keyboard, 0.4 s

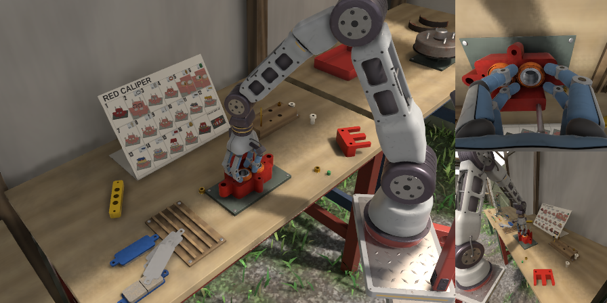R 7 848 1003, -1 100 0, -75 0 -66, 42, tips 18 -29 146, 18 29 147, -18 29 146, -18 -29 146. Base. Camera 1752, -3 61 79, 100 5 0

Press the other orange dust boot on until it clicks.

> r13 w2 x9 thumb -1 5 1 index 0 -6 1 middle 0 -6 1 ring 0 6 0
